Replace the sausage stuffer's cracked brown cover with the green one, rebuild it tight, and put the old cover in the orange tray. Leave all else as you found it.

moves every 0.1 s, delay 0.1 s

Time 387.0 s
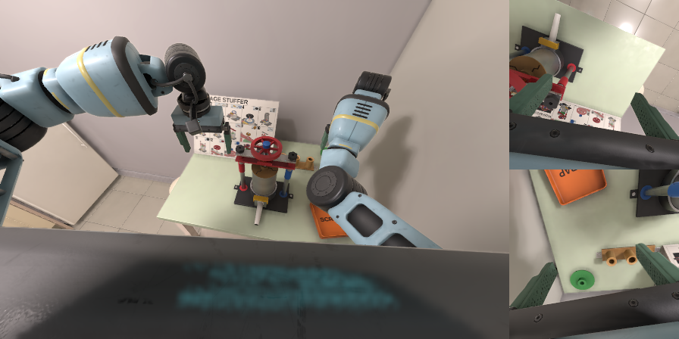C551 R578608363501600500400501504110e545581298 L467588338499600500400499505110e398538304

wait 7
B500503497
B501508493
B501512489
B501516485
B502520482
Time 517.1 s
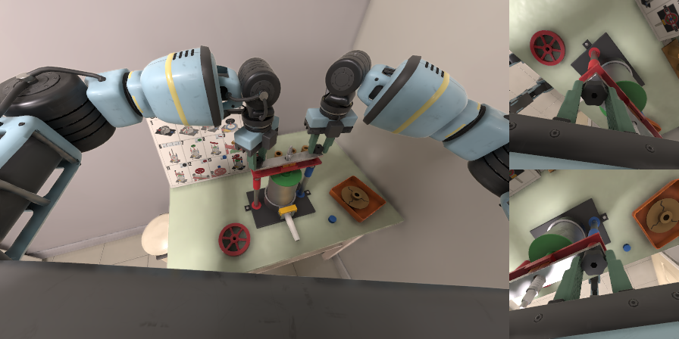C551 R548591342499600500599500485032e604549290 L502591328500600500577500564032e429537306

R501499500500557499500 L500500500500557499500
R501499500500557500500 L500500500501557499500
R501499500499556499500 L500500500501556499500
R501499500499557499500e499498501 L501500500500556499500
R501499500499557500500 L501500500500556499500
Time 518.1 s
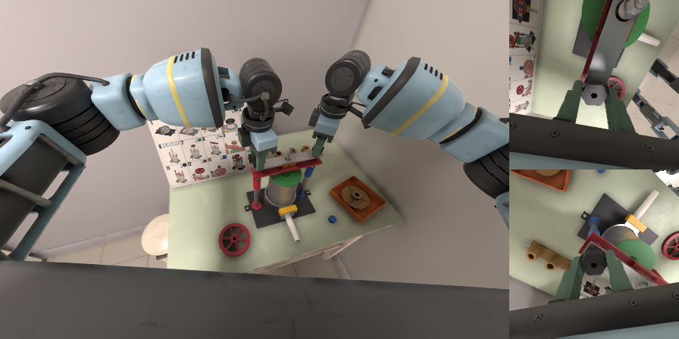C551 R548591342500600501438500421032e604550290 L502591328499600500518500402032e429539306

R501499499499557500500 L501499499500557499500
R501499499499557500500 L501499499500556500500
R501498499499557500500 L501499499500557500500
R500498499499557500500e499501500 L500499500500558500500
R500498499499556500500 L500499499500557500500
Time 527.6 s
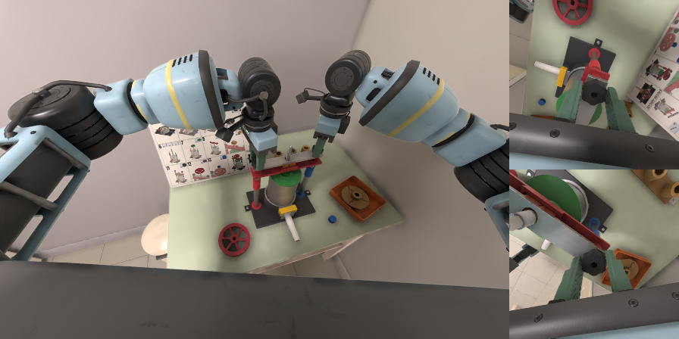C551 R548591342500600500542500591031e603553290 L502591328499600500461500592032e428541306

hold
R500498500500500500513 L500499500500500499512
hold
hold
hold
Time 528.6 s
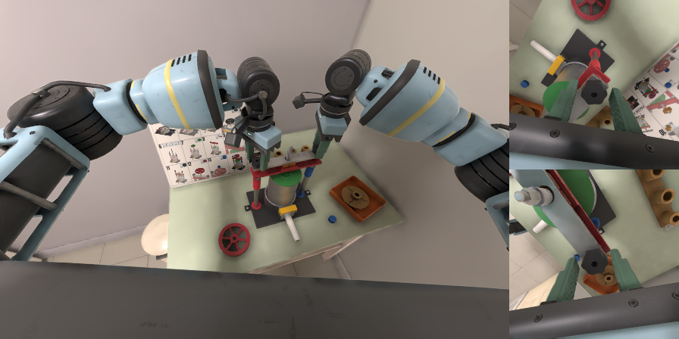C551 R548591342500600500491500600044e603553291 L502591328500600500419500559044e428542306

R500500500500443500500 L500500500500443501500
R500499500500443500500 L500499499500443500500
R500500500500443500500 L500500500499443500500
R500500500500444501500e501496500 L500500500499444500500
R500500500500444501500 L500500500500444500500
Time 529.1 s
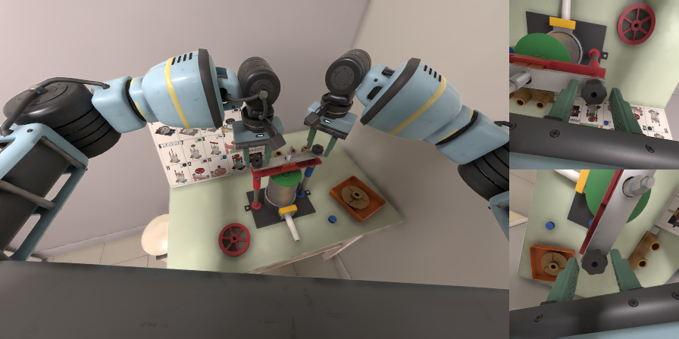C551 R548591342500600499409500541044e604551291 L502591328500600499409500459044e429540306

R500500500500444500500 L500499500500444500500
R500500500500444500500 L500499500500444500500
R500500500500443500500e501496500 L500500500500443500500
R500499500500443501500 L500500500500443500500
R500500500500443501500 L500500500499443500500e500495500
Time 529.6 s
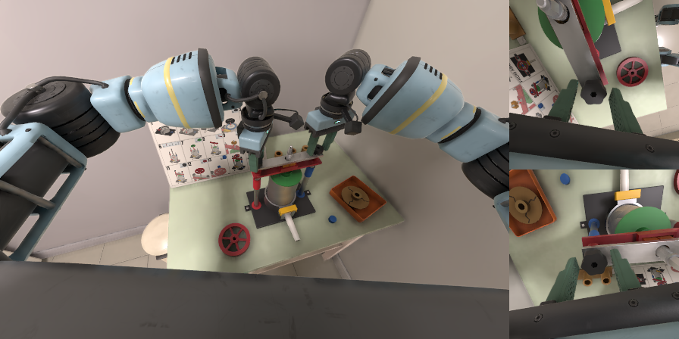C551 R548591342500600499418499442044e604549291 L502591328500600500489500401044e428540306

R500500500501443501500 L500499500499443500500
R500500500501443500500 L500500500500443501500
R500500500500444500500e500496500 L500500500500444501500
R500500500500443500500 L500500500500444500500
R501499501500443501500 L500500500500443500500
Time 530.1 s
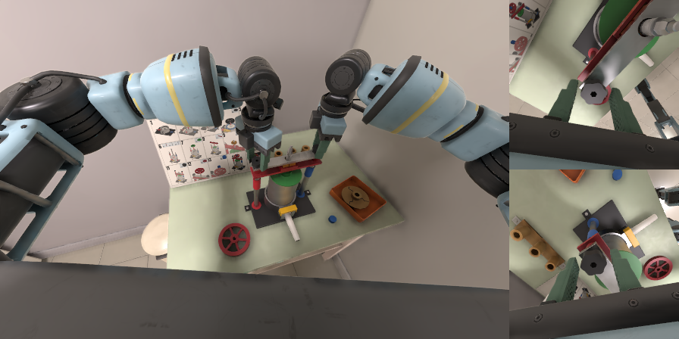C551 R548591342500600499498499400044e604549291 L502591328500600500574500432044e428538306

R500500500500443501500 L500500500499443500500
R500500500501443500500e501497500 L501500500499443500500
R500500500501444500500 L500500500500443500500
R500500500500444500500 L500500500500443501500
R500500500500443501500 L500500500500444500500
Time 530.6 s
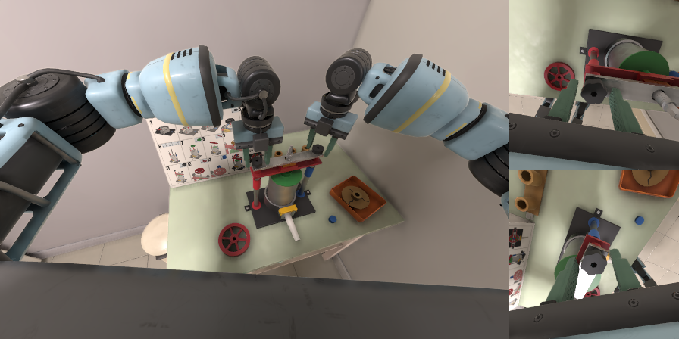C551 R548590342500600500591500458044e604548290 L502591328500600500592500540044e428537306

R500500500500443501500e501497499 L500500500499444500500
R500500500500444500500 L500500500499444500500
R500500500501444500500 L500500500500443500500
R500501500500447501500 L500501500500447501500
R500499500500466501500 L500499500499466500500
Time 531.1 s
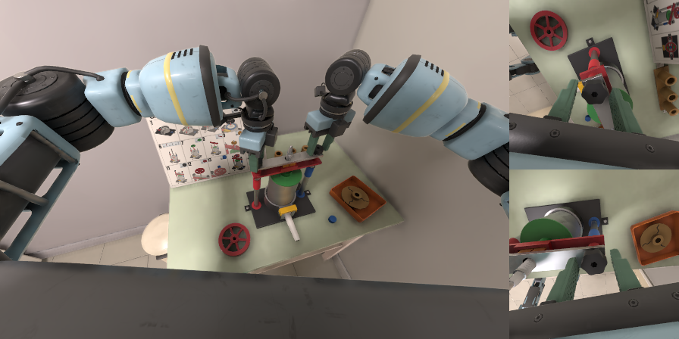C551 R548591342500600500588500547044e604547290 L502591328500600500523500597044e428536306

R500500500500487500500 L500499500499487500500
L500500500500498500500
R500500500500500500460 L500500500500500500460
R500500500500500500460 L500500500500500500460
R500500500500500500460 L500500500500501500463
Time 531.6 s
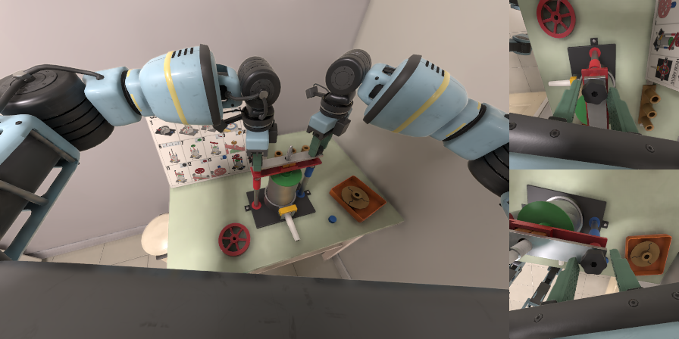C551 R548591342500600499576501565032e604548290 L502591328500600500502500600033e428536306

R500500500500500500467
R500500500500504500500 L500500500500504500500
R500500500500524500500e501497500 L500500500500523500500
R500500500500544500500 L500500500501544500500e500499500
R500500500500555499500 L500500500501554500500
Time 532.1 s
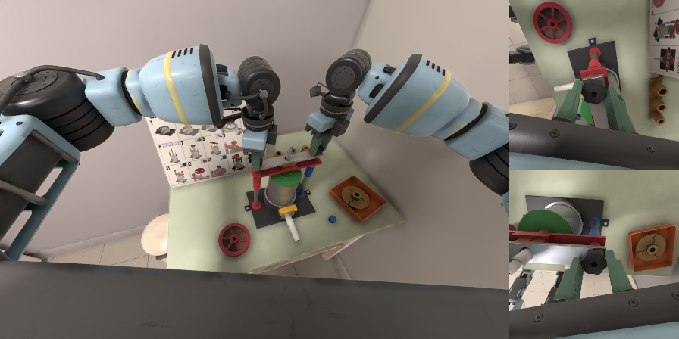C551 R548591342499600500593501536032e604547290 L502591328500600500535501594032e428536306

R500500500500556499500 L500500500501556500500
R501500500500557499500 L500500500501557499500
R501500500499557499500e500500500 L500500500501557499500
R501500500499556499500 L500500500501556499500
R501500500499557499500 L500500500501557499500
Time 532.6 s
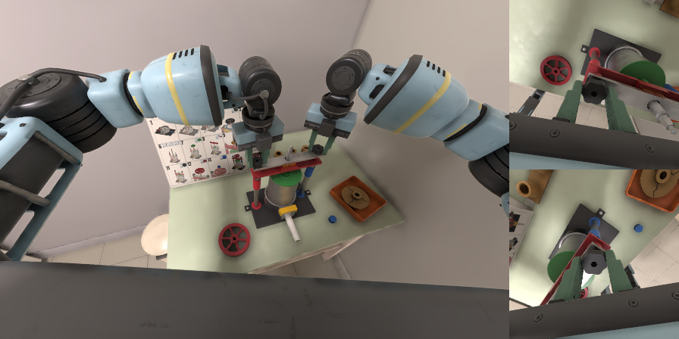C551 R548591342499600500585501447032e604548290 L502591328499600499596501528032e429537306

R501500500499557499500 L500500500501557498500
R501500500499557499500e499499500 L500500500500557498500
R501500500499558499500 L501500500500558498500
R501499500499559499500 L501500500500559499500
R500499499499559500500 L500500499500558500500
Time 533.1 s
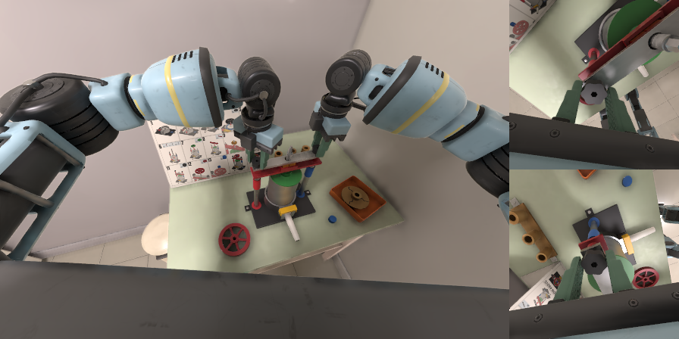C551 R548591342500600500499500400032e604549290 L502591328500600500573500432032e428539306

R500499500500560500500e500500500 L500500499500559500500
R500500500499561500500 L500500500500561499500
R500500500499559500500 L501500500500560499500
R500500500499560500500 L501500500500559500500
R500500500499559500500e499500501 L501500499500560500500e500498500
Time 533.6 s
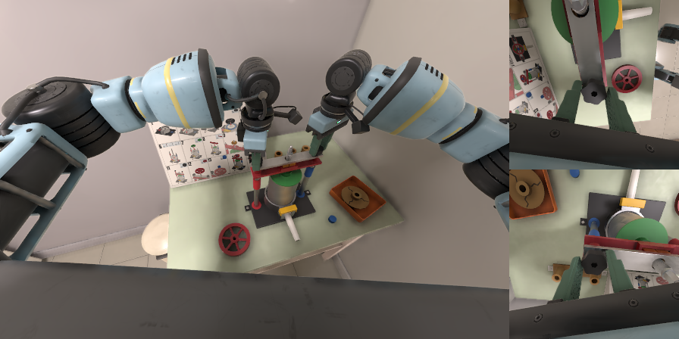C551 R548591342500600500408500461033e604550290 L502591328500600500468500405033e428540306

R500500500499559500500 L500500500500559500500
R500500500500559500500 L500500500500559500500
R500500500500558500500 L500500500500559500500
R501500500500559500500e500501500 L500500500501558500500
R501500501500560500500 L500500500501559499500
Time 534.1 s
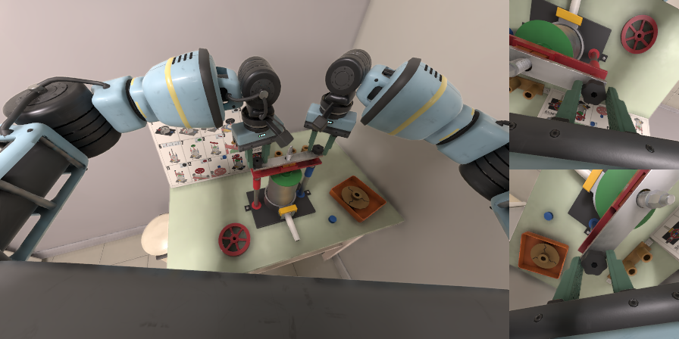C551 R548591342500600500414500551032e604551291 L502591328500600500405499469034e429540306

R501500501500559500500 L500500500500559499500
R501500500499560500500 L500500500500560500500
R500500500499558500500e499501500 L500500500501559500500
R500500500499560499500 L500500500501559499500
R499500500499556499500 L500500500500556499500
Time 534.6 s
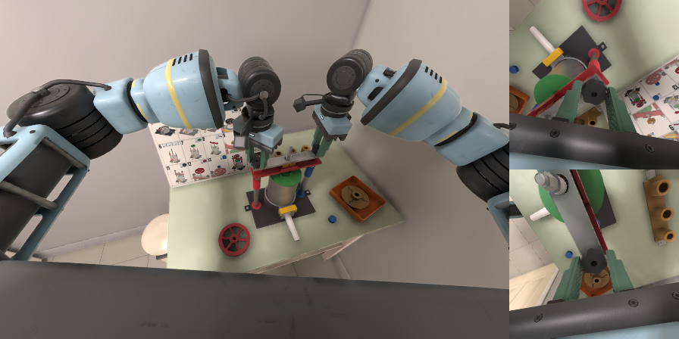C551 R548591342499600500501500600033e603553291 L502591328499600500425499567034e429541306

R499500500499535499500 L500500500500535500500
R500500500499516499500 L501500500500515500500
R500500500500505500500
hold
hold
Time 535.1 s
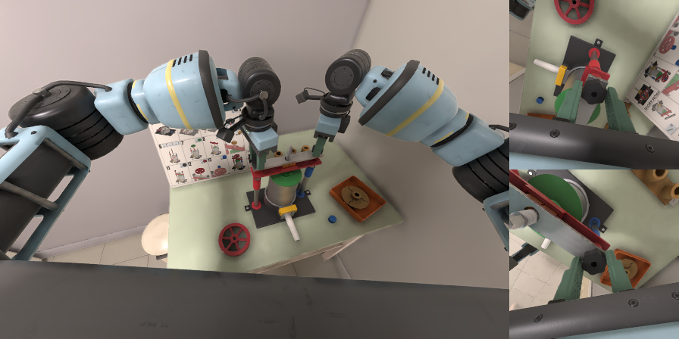C551 R548591342500600499541501591032e603553291 L502591328499600500457500590032e429542306

hold
hold
hold
L501501500
hold
hold
R500500500500501500513 L501501500500502499514
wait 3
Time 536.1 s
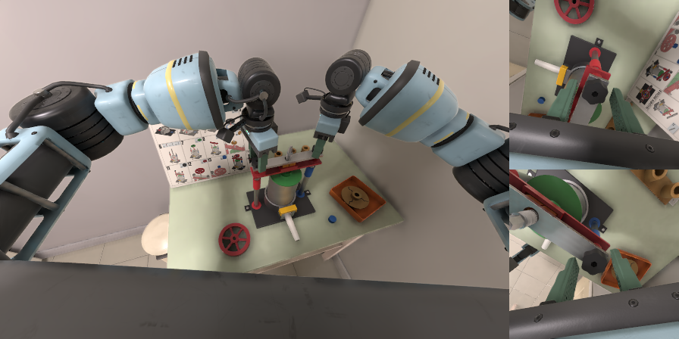C551 R548591342500600500542500591045e603554291 L503591328500600500459500591046e428542306

R500500500500490500500 L499500500
R500500500500471500500
R500500500500457500500e502495500
R500500500500453500500
R501500500500453500500
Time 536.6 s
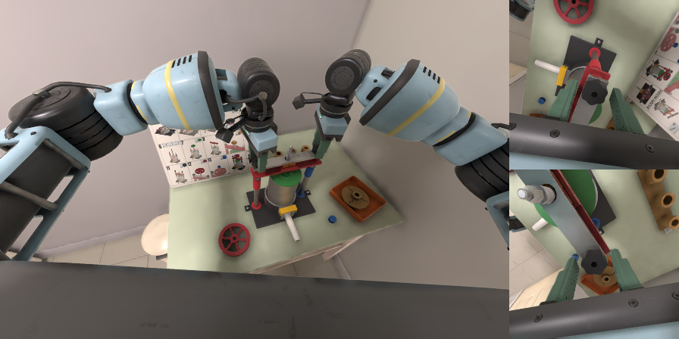C551 R548591342500600500489500599045e603552291 L502591328500600500459500591046e428542306

R500500500500453501500
R500500500500463501500
R500500500500482500500
R500500500500495500500
hold
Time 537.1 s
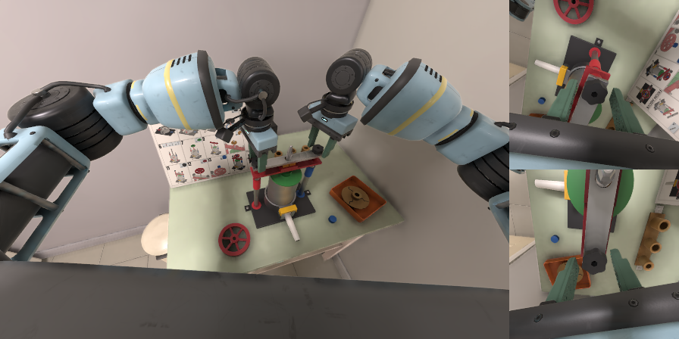C551 R548591342500600500442500581045e603552291 L502591328500600500459500591046e428542306

R500500500500500500460
R500500500500500500460
R500500500500500500463
hold
R500500499500508500500
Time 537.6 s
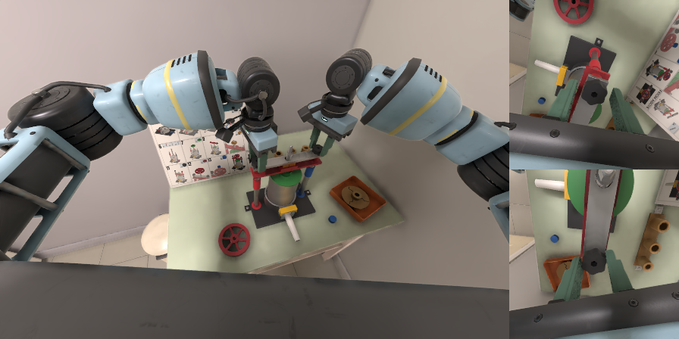C551 R548591342500600500442500581032e603552290 L502591328500600500459500591046e428542306

R500500499500522500500e500498500
R500500500500533500500
R501500501500537499500
R502500501499532499500
hold
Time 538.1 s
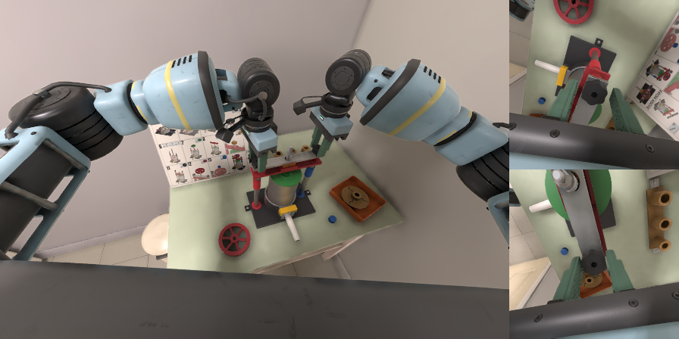C551 R548591342500600500485500599033e603552291 L502591328500600500459500591046e428542306

R500500499500506500500
hold
R500500500
R500500500500501500514
hold
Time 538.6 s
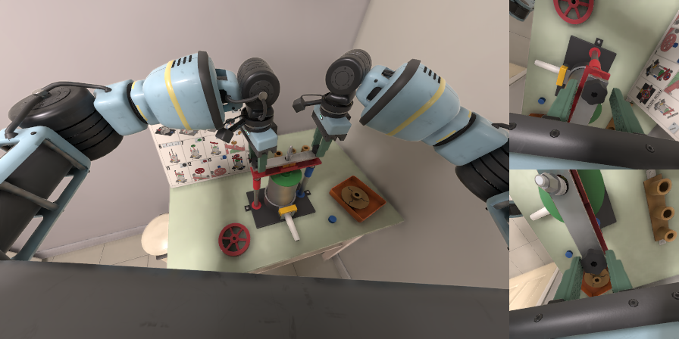C551 R548591342500600500489500599032e603553291 L502591328500600500459500591046e428542306

hold
hold
R500497500 L500497500
R500491500e501490501 L500491500
R501483499e503481500 L500485499
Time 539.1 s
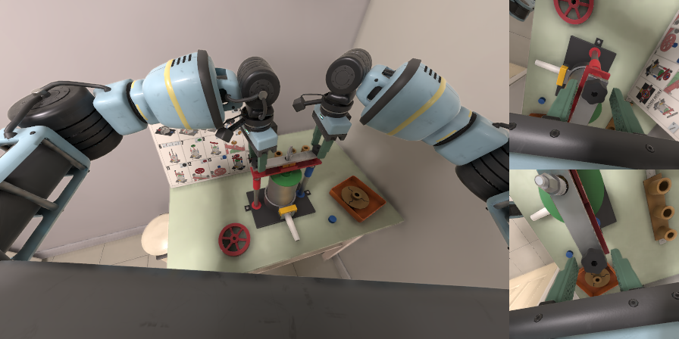C551 R548589342500600499490500600046e603551291 L502589328500600500459500591046e428541306

R503477497e504477499 L498483497500499500500
R509478491e511480494 L494485490500496501511
R518488481 L488493480500490501500
R526502473 L483504470500485500500
R531517468500499500500 L478515464499482500500e471505495
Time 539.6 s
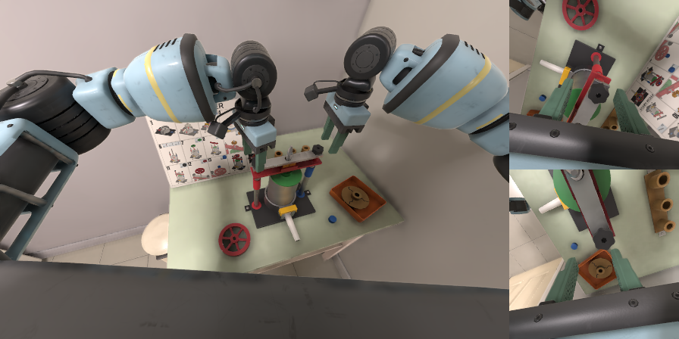C551 R556582335500600500490500600046e612544285 L498585320500600501448499585057e422538305

R531532467 L477526462499482500500
R528542469 L478536464500483500500
R524549474 L481545469500485500500
R519553479499499500500e519518475 L484550474499487500500
R515556484e514517479 L488554479499489500500
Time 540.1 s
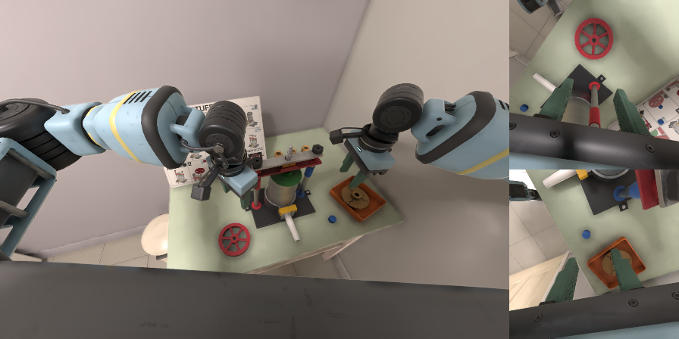C551 R569605320500600500489500599046e628554270 L487605302500600500425500566057e410549302

R512557487e509519484 L490557483500491500500
R509557490e505521488 L492558488500494500500
R506556493e501520492 L495557492500496500500
R503550496 L497552495500497500500
R501541498 L498542497
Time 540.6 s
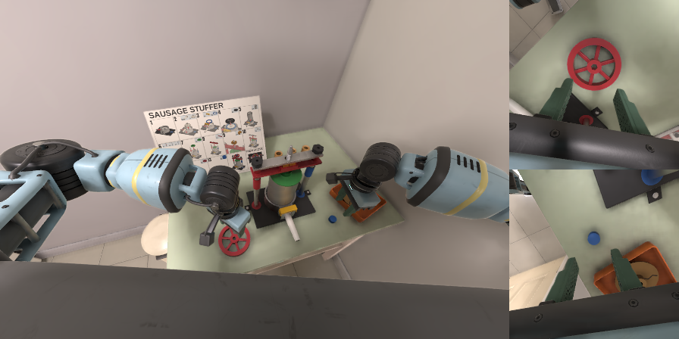C551 R574634314500600499488501599046e630565264 L483634296500600500418500557057e407565298

R501530499 L499531499
R500519500 L500520499500500500500
R500510500 L500511500
hold
hold
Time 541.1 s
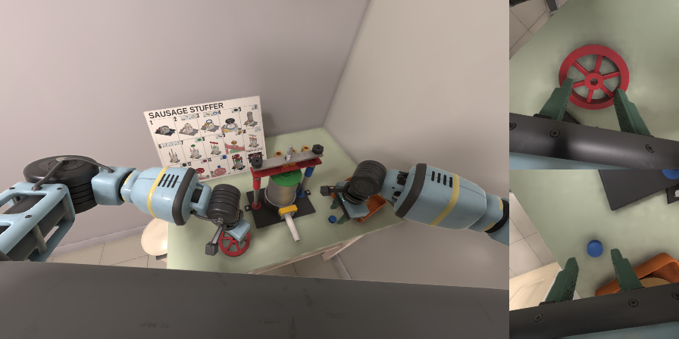C551 R574643314500600499488501599046e628569264 L483645295500600500418500557057e408571296

hold
hold
R500500500 L500506500
L501513500
L501519500
L500520500
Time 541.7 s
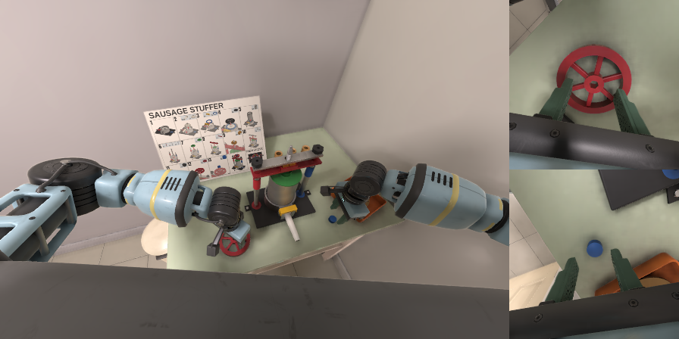C551 R574643314500600499488501599046e629569264 L484648295500600500418500557057e409572296

L500516500
L500510500
L500505500
hold
hold
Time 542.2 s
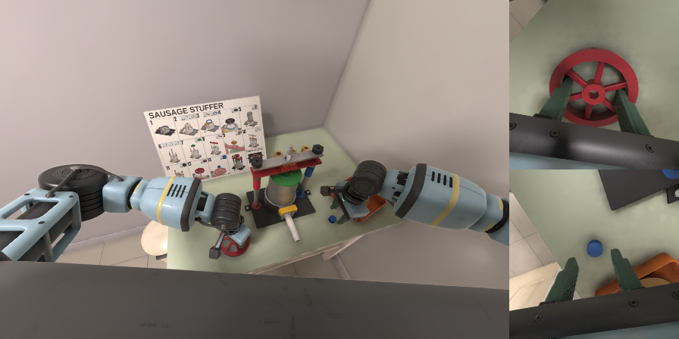C551 R574643314500600499488501599046e628569264 L483654295500600500418500557057e410576295

L500500500500500500489
hold
hold
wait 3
R500506500 L500493500500500500507
R500513500 L500484500
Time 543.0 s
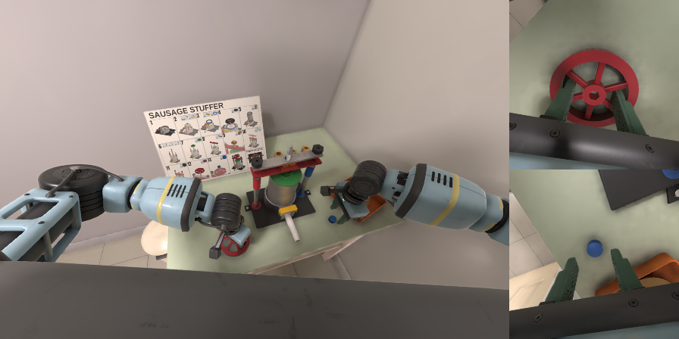C551 R574644314500600499488501599046e628569264 L483654295500600500418500557050e409575295

R500519500 L501470501
R500520500 L501457501
R500516500 L502445502
R500511500 L503439502
R500505500 L505436505500499500500e502463509
